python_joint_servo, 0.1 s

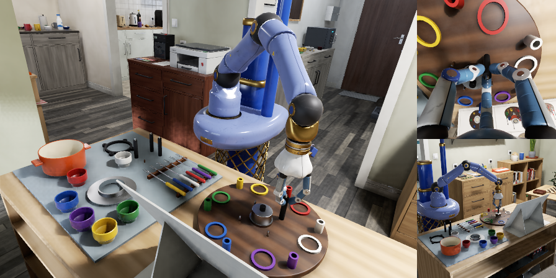R joints -58 48 -8 76 7 56 -1, 402 450 88, 1 0 -100, 65 76 1, 10, tips 0 -12 145, 12 7 146, -12 7 146. Torso joints 462. Base. Camera 997 620 531, -72 -54 -44, -62 79 6
arm.servo_j([-1.009, 0.842, -0.145, 1.327, 0.127, 0.974, -0.022])
arm.gripper.move(0.010)
arm.move_thumb(0.000, -0.012, 0.145)
arm.move_index(0.012, 0.007, 0.146)
arm.move_middle(-0.012, 0.007, 0.146)
torso.move(0.462)
base.move(0.000, 0.000, 0.000)

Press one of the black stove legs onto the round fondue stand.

arm.servo_j([-1.007, 0.841, -0.145, 1.328, 0.127, 0.974, -0.024])
arm.gripper.move(0.015)
arm.move_thumb(0.000, -0.015, 0.146)
arm.move_index(0.015, 0.008, 0.146)
arm.move_middle(-0.013, 0.008, 0.146)
